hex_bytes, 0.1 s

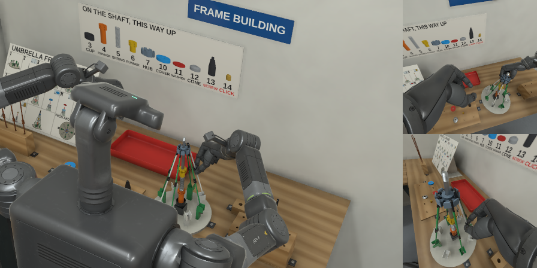R 53 1065 1259, -45 88 -12, -24 1 97, 0, tips 15 38 124, 17 54 125, 6 45 64, -10 42 57, -22 42 52. L -174 867 1266, 47 86 -18, -36 0 -93, 6, tips 15 -32 124, 15 -62 125, 6 -44 74, -10 -40 66, -22 -39 60. Base. Camera 1247, 4 59 80, 100 -6 0

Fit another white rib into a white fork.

7EC801815800800800FFF800800800800800800800800800800800800800800800800800800800800800F0C800800800800800800800800800800800800800800800800800800
